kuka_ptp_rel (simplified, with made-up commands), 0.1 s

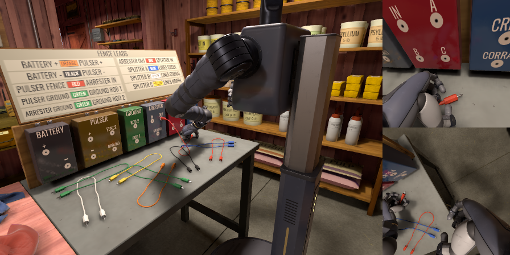R joints 90 84 -105 102 -68 71 -103, 406 -352 195, -27 83 -48, 28 -41 -87, 17, tips 17 25 106, 17 70 107, 6 43 74, -10 40 66, -22 39 60. L joints 57 -7 -103 65 -164 70 -44, 542 -148 -3, 21 -37 -91, -87 -50 0, 16, tips 17 -25 106, 17 -69 108, 6 -44 74, -10 -41 66, -21 -39 60. Torso joints 783. Base. Camera -262 780 471, 62 -72 -31, -76 -65 -2

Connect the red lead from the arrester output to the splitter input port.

R: PTP_REL {A1 0.01, A2 0.01, A3 0.01, A4 0.05, A5 -0.02, A6 0.01, A7 0.04}
R: GRIP(17.0)
L: PTP_REL {A1 -0.01, A2 -0.05, A3 0.01, A4 -0.09, A5 -0.01, A6 -0.04, A7 -0.01}
L: GRIP(17.0)
